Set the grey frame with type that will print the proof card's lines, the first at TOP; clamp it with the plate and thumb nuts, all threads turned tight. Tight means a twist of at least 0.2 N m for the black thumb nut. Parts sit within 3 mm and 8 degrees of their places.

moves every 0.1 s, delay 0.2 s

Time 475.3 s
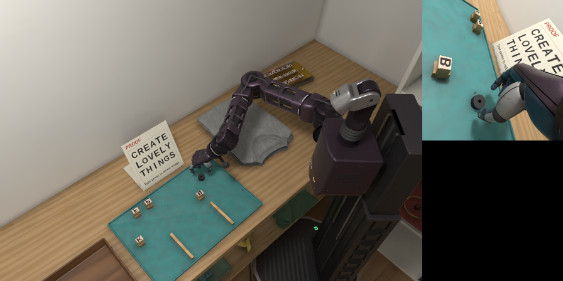C550 R491799463500600500400500499026t512513605i512567605m505536562r492533555l482533550e542742525

hold
R501506499t500505500i500495500
R501512499
R501514500t500505500i500495500
R501511500t500505500i500495500
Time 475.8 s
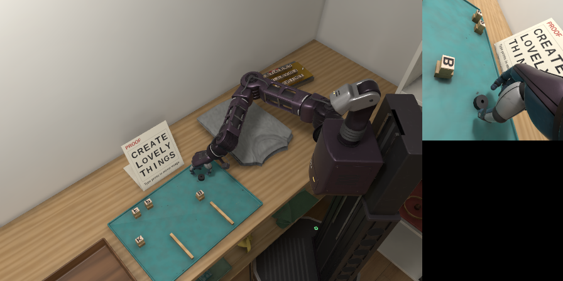C550 R492800463500600500400500499025t513513605i512566605m505536562r492533555l482533550e542743525

Rt500505500i500495500
R501502499t500505500i500495500
Rt500505500i500495500
Rt500505500i500495500
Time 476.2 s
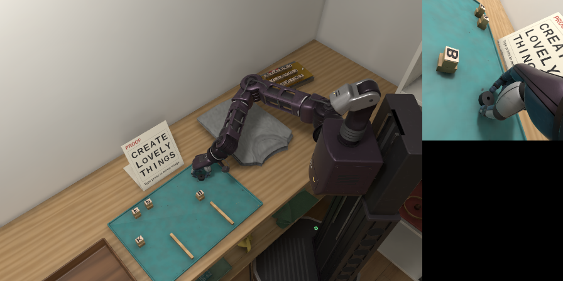C550 R492805463500600500400500499016t513520605i512559605m505536562r492533555l482533550e542745524

Rt500503499i500498499
Rt500507498i501494498m500500499r500501499l500501499
R500495499t501508498i502493498m500500497r500500497l501500498
R501490499i501492498
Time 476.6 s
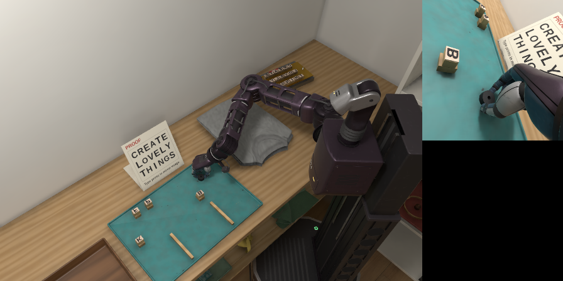C550 R492805463500600500400500499012t513522605i512557606m505536562r492533555l482533550e542745524

R501482499t501508498m500500497r500500498l501500498
R501478499m500500497r500500498l500500498
R500475499r500500498l500500498e499479502
R500476499e498476500
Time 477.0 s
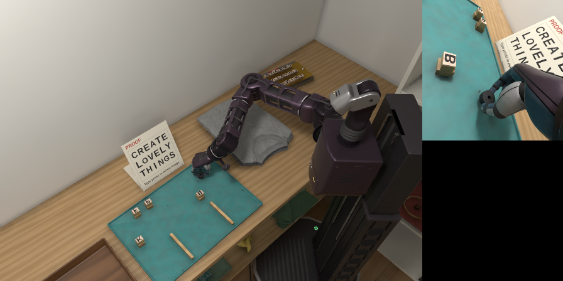C550 R492800463500600500400500499011t513523605i512556605m506536559r492534552l483533548e542744525

R501483499m500500498r500501498l500501498e499482500
Re500491501
hold
Rm500501498r500501499l500501499
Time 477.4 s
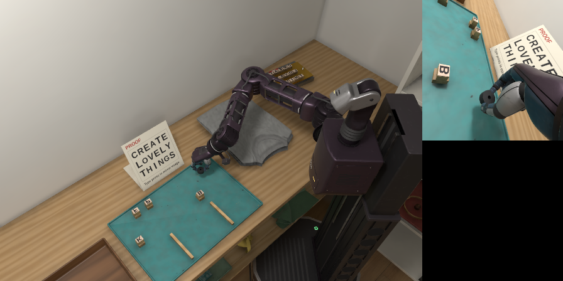C550 R492792463500600500400500499011t513523605i512556605m506537556r492534550l482533545e542736525

R500499499
R501496501
R503490506
R507486515500501501500
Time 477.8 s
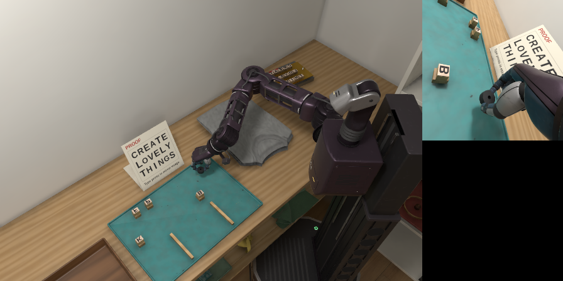C550 R492793463500600500400500499011t513523605i512556605m506537554r492535549l482535544e542736525

R512485527
R518488541500502500500
R525491554
R530495562500503500500
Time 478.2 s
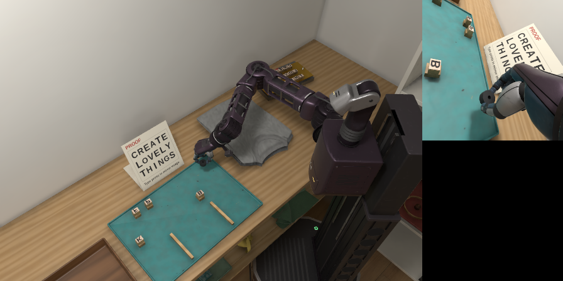C550 R494788468499600500400499499011t513523605i512556605m506538554r492535549l482535544e546734530

R533498564500504500500e568500539
R535499564500505499500e571501534
R536500563501506499500e573502525
R536500563501507499500
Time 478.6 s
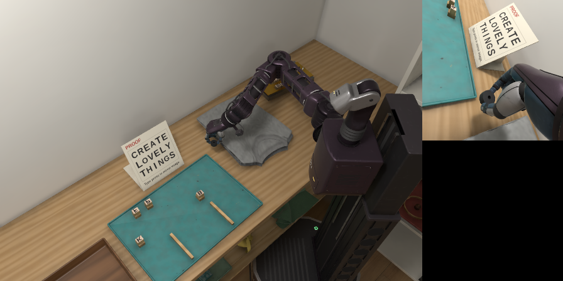C550 R506786494499600500400499504011t513523605i512556605m506538554r492535549l482535544e568734546

R536500563500508500500
R537500563500509500500
R537500563500511500500e570506497
R537499562501512500500e562508492
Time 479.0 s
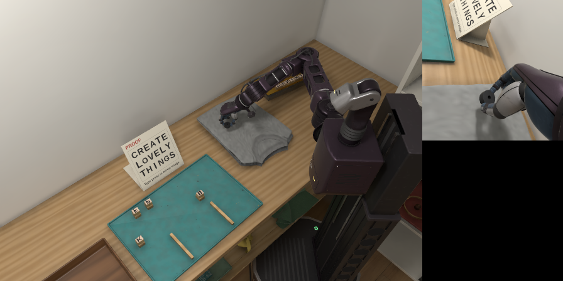C550 R520786519499600500401499513011t513523605i512556605m506538554r492535549l482535544e597735553

R537500562500512500500e558506489
R539500562500513499500e550504486
R539500561500513499500e545503485
R540500559501514499500
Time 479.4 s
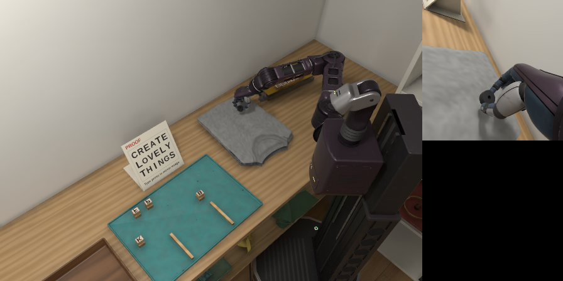C550 R535786543499600500404499528011t513523605i512556605m506538554r492535549l482535544e622737550

R541500559501514500500
R543500558501514500500
R545500557500514500500e523502487
R547500556501515499500e518503489
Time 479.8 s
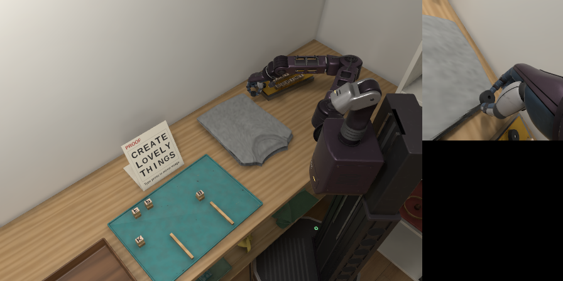C550 R551786567499600500411500545011t513523605i512556605m506538554r492535549l482535544e637737544

R548499554501515499500e514503491
R550499552501514500500
R551500550500514500500
R553500549501514500500
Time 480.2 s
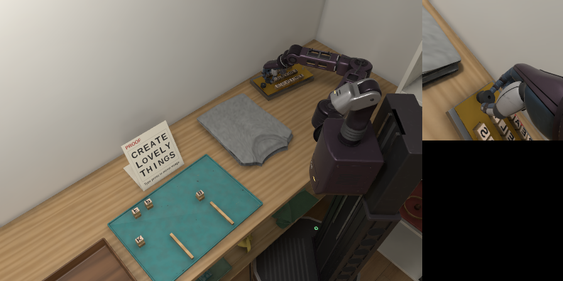C550 R570786588500600500421500562011t513523605i512556605m506538554r492535549l482535544e645738540

R554500548501514499500
R556502545501514499500
R557506542500514499500
R554510536500512499500
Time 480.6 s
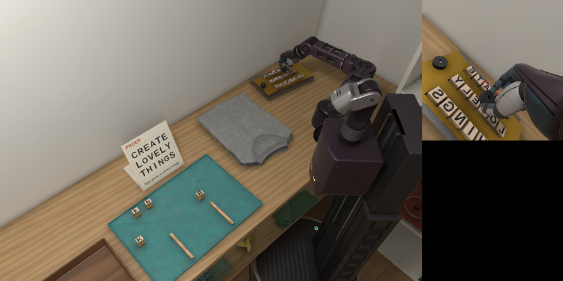C550 R592786607500600500434500575011t513523605i512556605m506538554r492535549l482535544e648738537

R545512529501510499500t499507498r500501499
R532511520501508499500
R520509512501505499500
R510505506
